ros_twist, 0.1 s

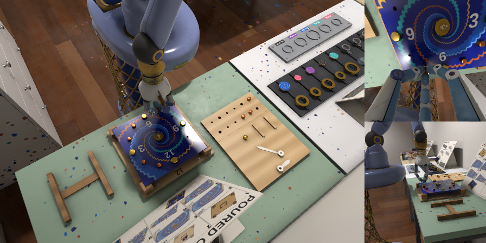R 328 -120 77, 0 0 -100, -65 -76 0, 7, tips 0 -11 146, 10 6 146, -10 6 146. Base. Camera 721 -294 715, -41 29 -86, 55 83 1

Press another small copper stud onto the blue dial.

twist: {linear: {x: 0.006, y: -0.008, z: -0.030}, angular: {x: 0.00, y: 0.00, z: 0.00}}
gripper: {position: 0.000}
thumb: {thumb_x: 0.000, thumb_y: 0.000, thumb_z: 0.000}
index: {index_x: 0.000, index_y: 0.000, index_z: 0.000}
middle: {middle_x: 0.000, middle_y: 0.000, middle_z: 0.000}
cmd_vel: {linear: {x: 0.000, y: 0.000}, angular: {z: 0.00}}
